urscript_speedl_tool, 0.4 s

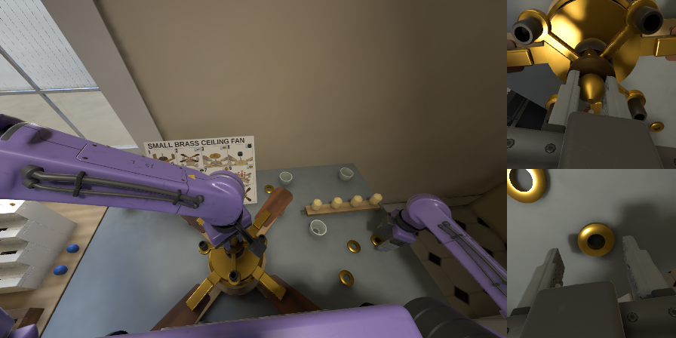R 473 627 224, 0 100 0, 41 0 91, 67. L -56 457 159, 0 100 0, 81 0 58, 27. Base. Camera 674, 0 75 67, 100 0 0

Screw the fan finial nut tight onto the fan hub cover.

speedl(in_tool([0.000, 0.000, 0.000, 0.00, 0.00, 0.00]), a=5) # right
rq_move(73) # right
speedl(in_tool([0.000, 0.001, 0.000, 0.00, 0.00, 1.79]), a=5) # left
rq_move(254) # left
set_base([0.000, 0.000, 0.000])
